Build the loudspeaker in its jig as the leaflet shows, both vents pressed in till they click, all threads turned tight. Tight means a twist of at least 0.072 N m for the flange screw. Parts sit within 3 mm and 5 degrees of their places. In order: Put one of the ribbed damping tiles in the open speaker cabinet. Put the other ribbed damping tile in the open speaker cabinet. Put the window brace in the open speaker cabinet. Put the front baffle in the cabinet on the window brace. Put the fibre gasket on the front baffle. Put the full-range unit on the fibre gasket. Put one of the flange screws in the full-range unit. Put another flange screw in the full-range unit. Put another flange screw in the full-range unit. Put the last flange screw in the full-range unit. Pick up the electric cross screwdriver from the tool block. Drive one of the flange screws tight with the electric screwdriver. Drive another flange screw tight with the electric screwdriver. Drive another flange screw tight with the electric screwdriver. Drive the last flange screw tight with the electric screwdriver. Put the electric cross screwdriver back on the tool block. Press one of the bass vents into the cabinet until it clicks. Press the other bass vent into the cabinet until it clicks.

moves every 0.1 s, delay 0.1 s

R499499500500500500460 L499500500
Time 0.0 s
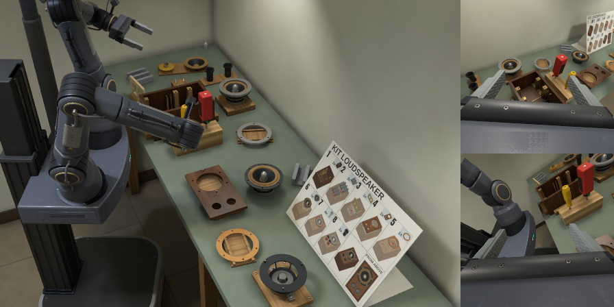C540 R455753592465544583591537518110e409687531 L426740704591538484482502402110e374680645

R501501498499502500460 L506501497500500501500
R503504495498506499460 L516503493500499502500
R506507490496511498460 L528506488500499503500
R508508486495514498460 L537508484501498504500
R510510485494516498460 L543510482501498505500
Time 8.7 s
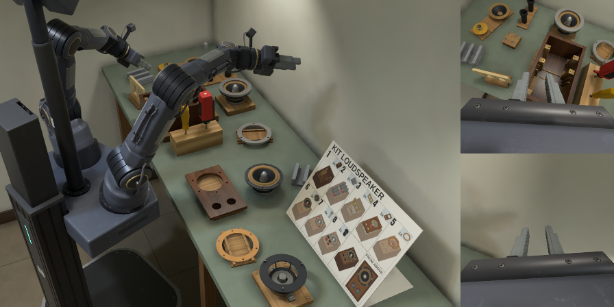C540 R558719621596527511529417452028e470690545 L424763697550573546568500427028e381685601

R497528478482508525500e518510506
R493539480484506530500e520513506
R488548483488503534500e522515506
R485550487493501535500e522515504
R483549490497500534500e521516503
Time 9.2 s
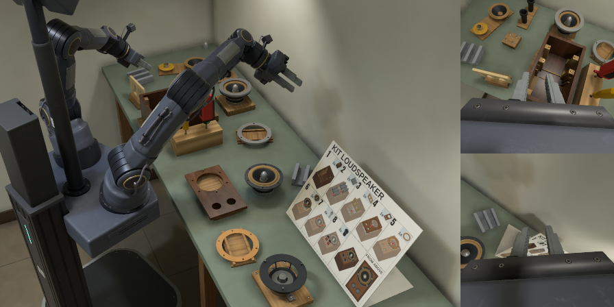C540 R555738611570571489565431470028e480696547 L424763697550573546568500427028e381685601

R482543493501500531500
R480537496503499529500
R481528499504498525500
R482523500504498522500
R484517501504498519500
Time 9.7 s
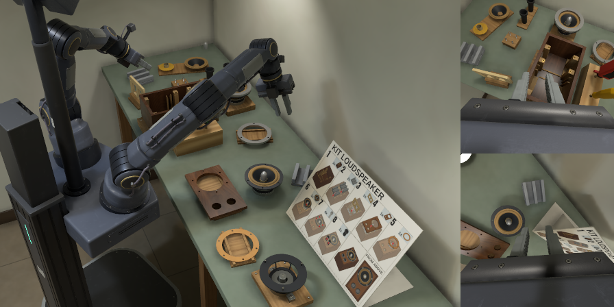C540 R546758608525597492592474471028e489704547 L424763697550573546568500427028e381685601

R486513501504498516500
R489509502504498512500
R492506501503498509500
R494502501502499506500
R496500500
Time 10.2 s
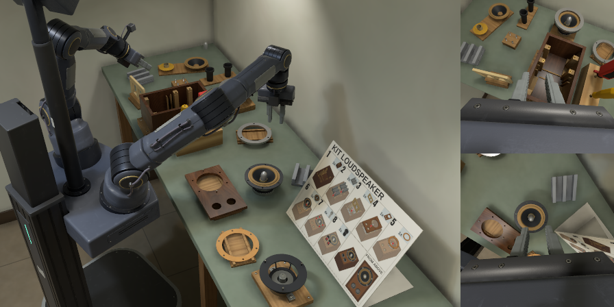C540 R541764609502600499596498473028e493708547 L424763697550573546568500427028e381685601

hold
hold
R501500500
R508508501
R517518501
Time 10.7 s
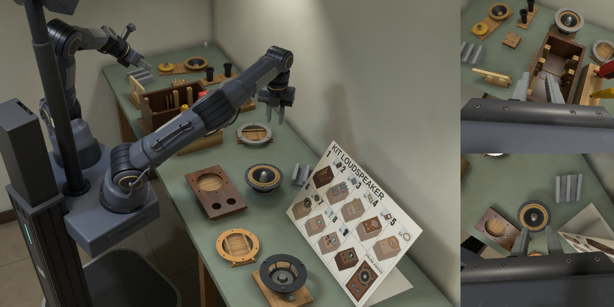C540 R540764609500600500596500473028e493709547 L424763697550573546568500427028e381685601

R527528502
R534534502
R536537503
R536537503
R537538503
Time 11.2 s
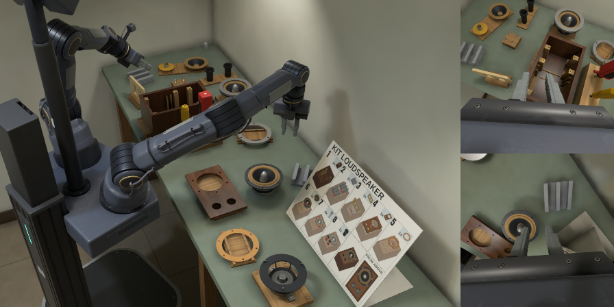C540 R557781610499600500596501473028e504724556 L425763697550573546568500427028e381685601

R535535502
R528528502
R519519502
R510508501
R502502500
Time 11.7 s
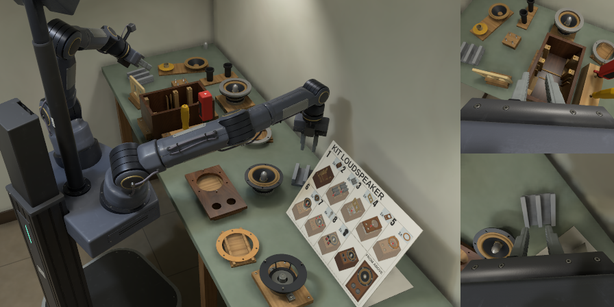C540 R572797611499600500596500473028e508739567 L425763697550573546568500427028e381685601

hold
hold
R499498500
hold
R499506500
R499519501
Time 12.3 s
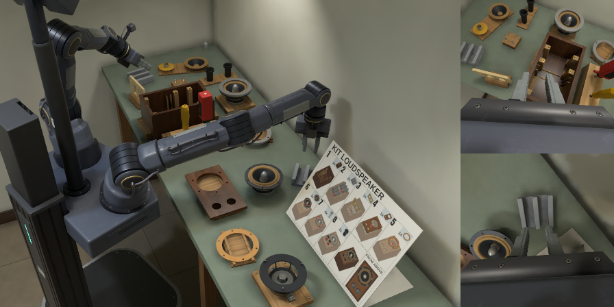C540 R572797611500600500596500473028e508739566 L424763697550573546568500427028e381685601

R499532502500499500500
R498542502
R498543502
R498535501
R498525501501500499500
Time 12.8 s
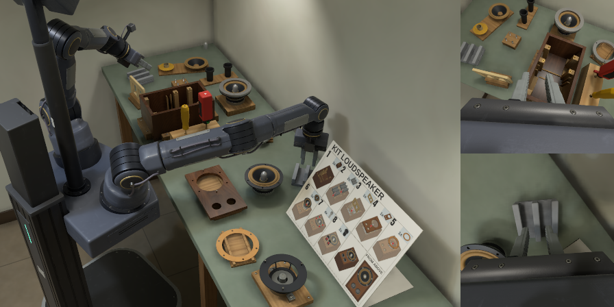C540 R572814612500600500597500474028e510746565 L425763697550573546568500427028e381685601

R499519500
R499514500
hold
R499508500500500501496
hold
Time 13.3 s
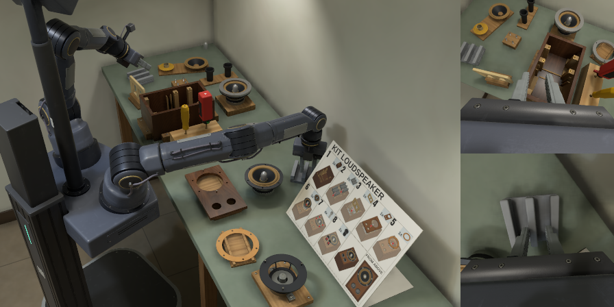C540 R572822612501600500597500474028e511750565 L424763697550573546568500427028e381685601

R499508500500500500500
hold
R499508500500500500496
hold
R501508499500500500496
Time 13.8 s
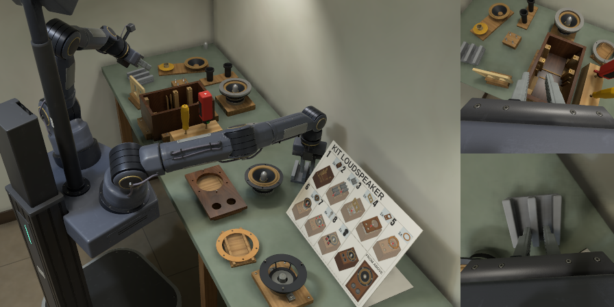C540 R572822613500600500597500474021e511750565 L424763697550573546568500427028e381685601

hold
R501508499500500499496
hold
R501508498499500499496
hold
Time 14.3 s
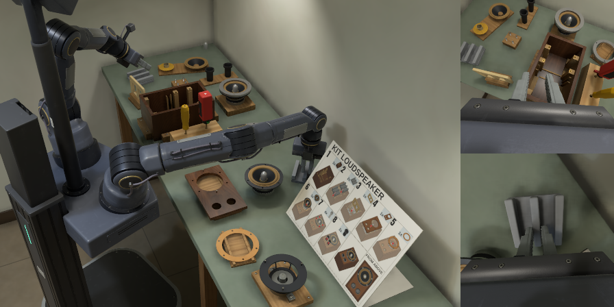C540 R572822613499600501597501474014e511750565 L424763697550573546568500427028e381685601

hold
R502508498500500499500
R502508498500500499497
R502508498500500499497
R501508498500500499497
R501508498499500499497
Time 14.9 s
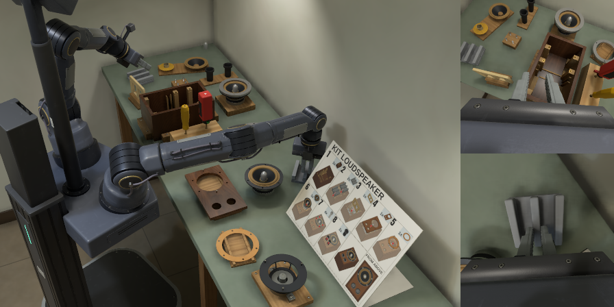C540 R572822613499600501597501474013e511750565 L424763697550573546568500427028e381685601

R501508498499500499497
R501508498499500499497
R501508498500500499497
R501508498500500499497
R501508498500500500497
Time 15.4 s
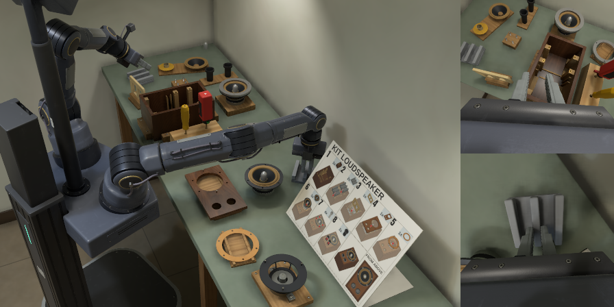C540 R572822613500600501597500474013e511750565 L424763697550573546568500427028e381685601

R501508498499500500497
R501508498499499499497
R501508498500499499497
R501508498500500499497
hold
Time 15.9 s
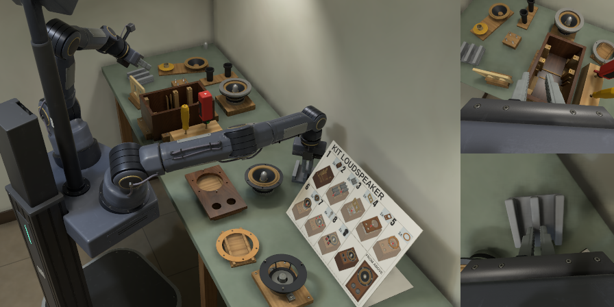C540 R572822613500600501597500474006e511750565 L424763697550573546568500427028e381685601

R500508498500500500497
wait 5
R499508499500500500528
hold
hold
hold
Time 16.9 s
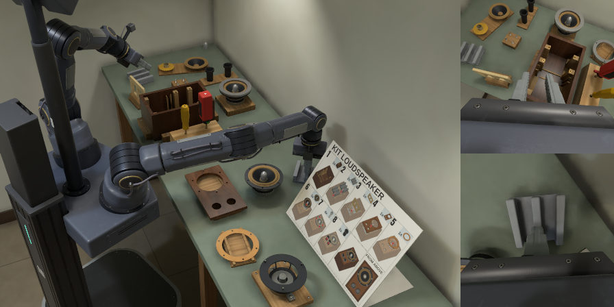C540 R572822613500600500597500474000e511750565 L424763697550573546568500427028e381685601

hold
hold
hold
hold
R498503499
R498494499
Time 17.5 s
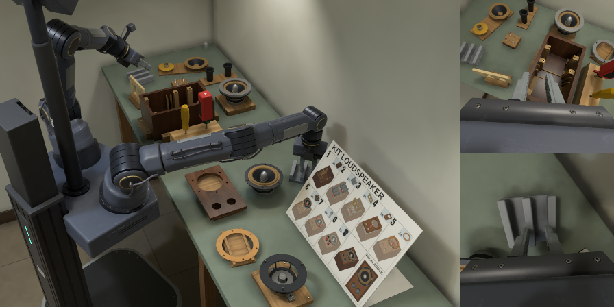C540 R573822613500600501597500474028e511750565 L424763697550573546568500427028e381685601

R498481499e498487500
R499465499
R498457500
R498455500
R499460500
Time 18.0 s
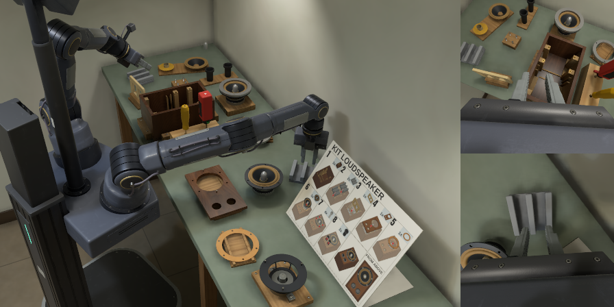C540 R572806612500600501597500474028e509741565 L424763697550573547568500427028e381685601

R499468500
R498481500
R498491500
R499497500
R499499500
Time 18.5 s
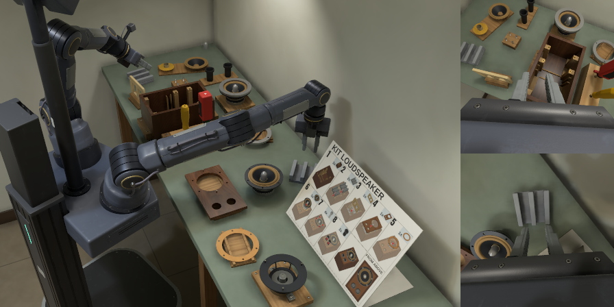C540 R572796612500600501597500474028e508738567 L424763697550573546568500427028e381685601

hold
R498505501
R497515504
R496527507
R496536509
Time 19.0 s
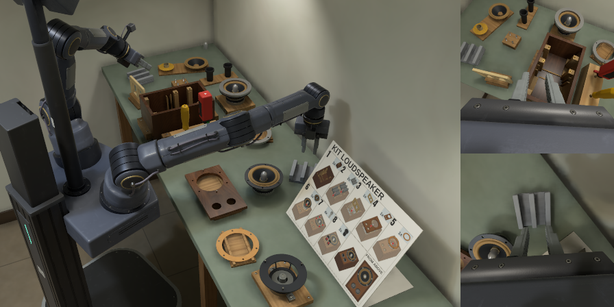C540 R572802614500600501597500474028e509741567 L424763697550573546568500427028e381685601

R496537509
R496533508
R496526505
R497521502
R499516500
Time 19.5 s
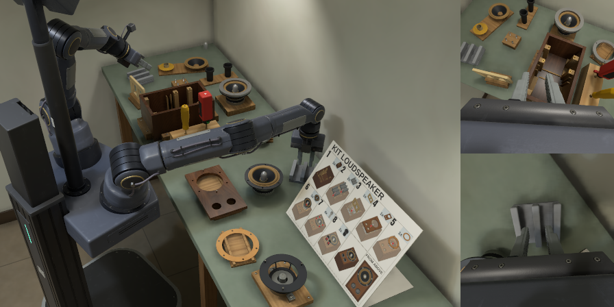C540 R571818617500600501597500474028e510747568 L424763697550573546568500427028e381685601

R499515500
R499511499
R499505499
hold
hold
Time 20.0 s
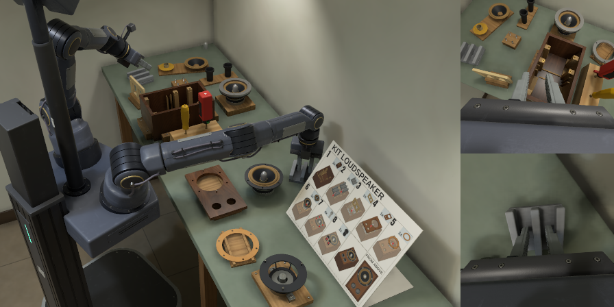C540 R571824617500600501597500474028e511751568 L424763697550573546568500427028e381685601

R499499501499500500496
hold
R498499500
R498498499500500500496
hold
R499499500500500500496
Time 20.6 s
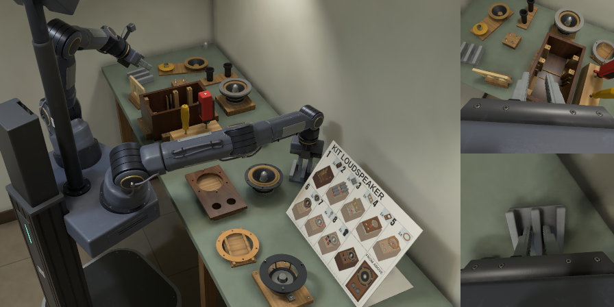C540 R571824617500600500597500474020e511751569 L424763697550573546568500427028e381685601

hold
R499499500500500500496
hold
R499499500500500499496
hold
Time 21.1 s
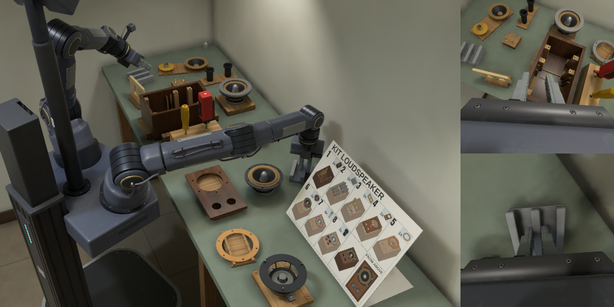C540 R571824617500600500597500474014e511751569 L424763697550573546568500427028e381685601

hold
hold
hold
R498486500 L499508500500499500500
R498471500 L499517500500497500500
R499457500 L498523501500496500500
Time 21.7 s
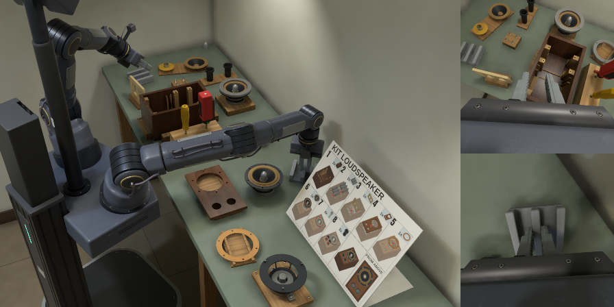C540 R571821617501600500597499474013e510748568 L425766697549573547569500428028e381684603

R498449500 L499526501500496500500
R491446499500501500500 L499523500500496500500
R482448497500502500500 L498518500500497500500e496495519
R468464494500503501500e490462475 L498508500e498498511
R456479492500504501500e487461466 L498503500500499500500
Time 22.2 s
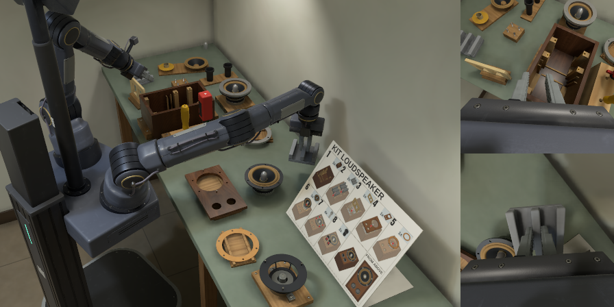C540 R566795617501600500596499472013e506732562 L425777697546573550574500432028e378682613

R447489490500505500500e484461464
R445493490500506500500
R443495490500506501500 L499499500
R444495490501506501500
R443495490500506501500
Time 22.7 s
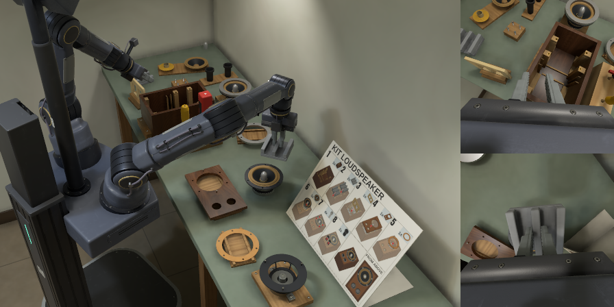C540 R539791611501600500593499463013e496713546 L425777697545573550574500433028e378682613

R443495490500505501500
R444495491500505501500
R445495491500505500500
R446495491500506500500
R448495491500505501500
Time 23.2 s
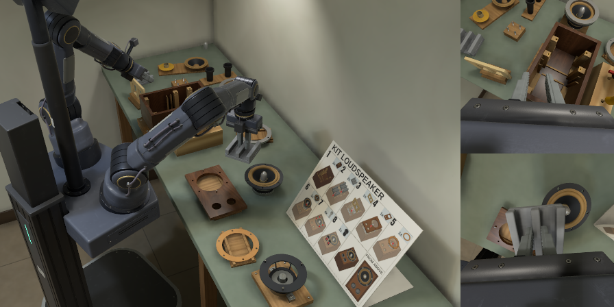C540 R512789607501600500589499455013e485701539 L425777697545573550574500433028e378682613

R457495492500504501500
R469496494500503500500
R483498498
R494499500
hold
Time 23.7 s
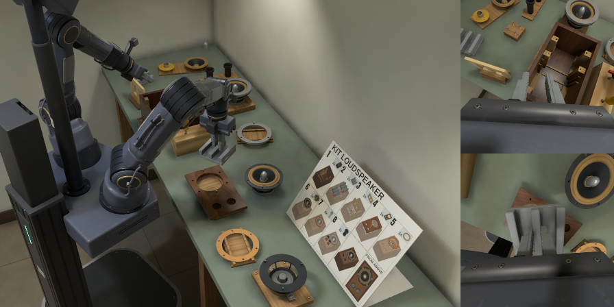C540 R493787603501600500586499449013e473693536 L425777697546573550574500433028e378682613

hold
R499499499
B500505498
B499514493
B498524488
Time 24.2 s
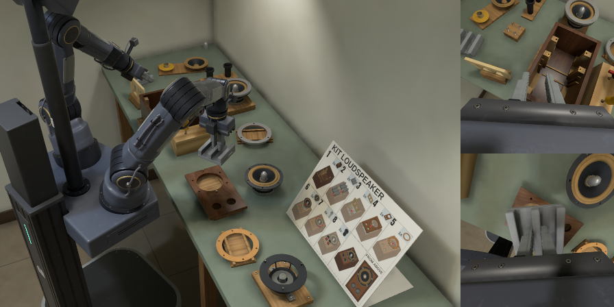C540 R492787603500600500586500448013e471693537 L424777698546573550573501432028e377682615

R497498502500500500500 B497534483
B497544479
B497553474
B497559471
B497564468
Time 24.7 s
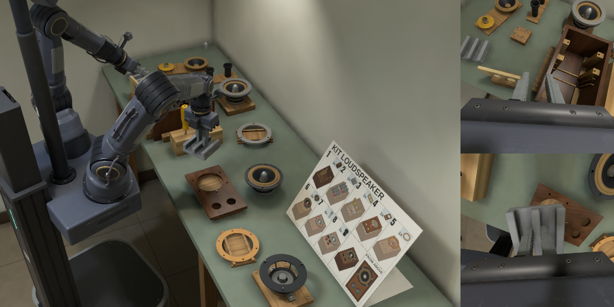C540 R478787610500600500582500442013e456693544 L417777710549573547569500427028e366682627

B496567467
B496570466
B496569466
B497568467
B497562469
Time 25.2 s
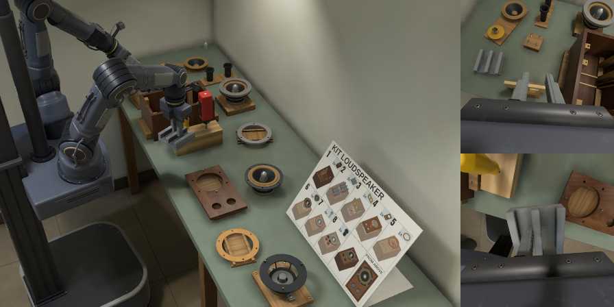C540 R456787624500600500574500433013e426693560 L408777730555573540559500419028e347682654

B497557472
B497551475
B497542479
B498533483
B499523488
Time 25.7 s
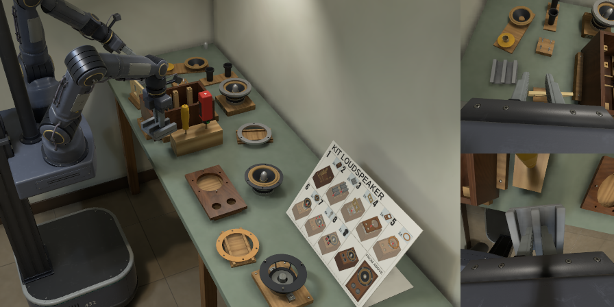C540 R440787637500600500567500426013e403693577 L402778747558573535551500414028e334682678

B499512494
hold
hold
hold
hold
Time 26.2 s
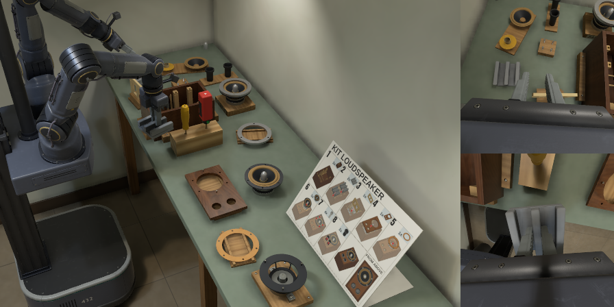C540 R438787638500600500566500425013e398693581 L402777749559573534550500413028e332682683

hold
hold
hold
L499499500
L501497500501501500500
L504494501504504500500e494498505
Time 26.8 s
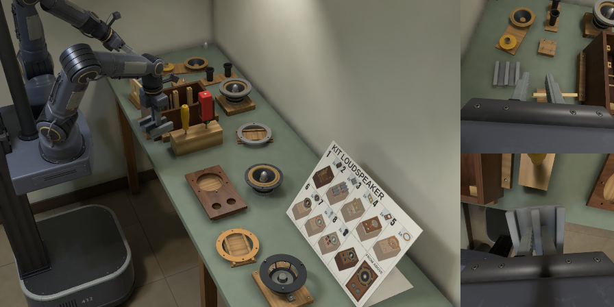C540 R438787638500600500566500425013e398693581 L402777749559573534550500413028e332682683

L507490501507506499500e488496511
L510485501509508499500e484495515
L513481501511510499500e482495517
L515478501514512500500e479495521
L516475501516512500500e477496526
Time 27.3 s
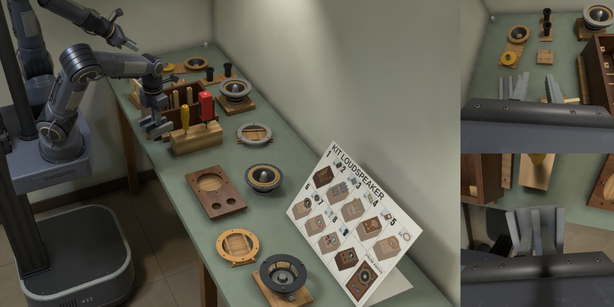C540 R438787638500600500566500425013e398693580 L407770750564567536537514408028e326680688

L517471501518513500500e475497531
L516469500519513501500e474499535
L516468500520513502500e475501539
L513470498519513504500e477504543
L511470499519513505500e479507544
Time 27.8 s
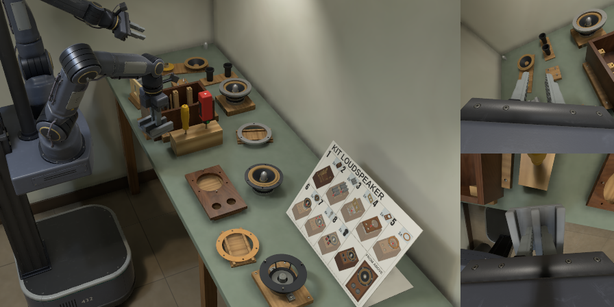C540 R438787638500600500566500425013e398693580 L416755750572556541515545412028e313679705

L510472498519513507500e483510546
L504477503515507508500e488513545
L494486514504496508500e492514542
L483499521493486509500e497513536
L474511521483479511500e501513532
